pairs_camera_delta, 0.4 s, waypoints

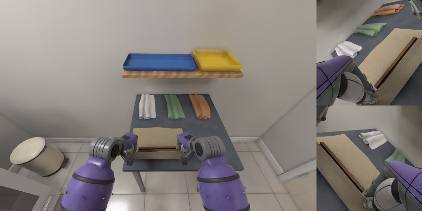R 111 213 578, 1 74 67, -33 -63 70, 0, tips 14 43 125, 21 52 126, 4 51 126, -12 47 121. L -118 214 578, -1 74 67, -32 64 -70, 0, tips 14 -41 126, 20 -52 126, 4 -49 127, -13 -47 122. Base. Head 0 45. Camera 632, 0 -71 -70

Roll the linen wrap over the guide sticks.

R: position x=+0 y=-10 z=+13 rotation rx=-10.3 ry=+6.7 rz=+2.8 thumb thumb_x=+3 thumb_y=+16 thumb_z=-6 index index_x=-1 index_y=-11 index_z=-4 middle middle_x=+1 middle_y=-5 middle_z=-2 ring ring_x=+0 ring_y=+1 ring_z=+0 | L: position x=+0 y=-10 z=+13 rotation rx=-10.5 ry=-7.1 rz=-2.5 thumb thumb_x=+2 thumb_y=-21 thumb_z=-8 index index_x=+0 index_y=+13 index_z=-5 middle middle_x=+1 middle_y=+7 middle_z=-4
